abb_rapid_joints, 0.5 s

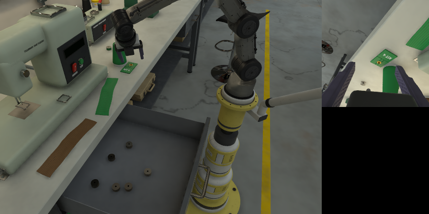R joints 14 19 17 80 -34 76 -77, 388 -230 303, -27 -50 -82, 95 -29 -13, 68. Camera 658 571 771, -34 -67 -65, -90 43 2
MoveAbsJ [13.7,19.1,17.4,80.0,-34.4,76.2,-76.6], vmax, fine, tool0;
g_MoveTo 68.0;

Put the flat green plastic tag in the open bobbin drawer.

MoveAbsJ [22.2,30.8,16.9,69.8,-35.7,78.5,-63.1], vmax, fine, tool0;
g_MoveTo 65.0;
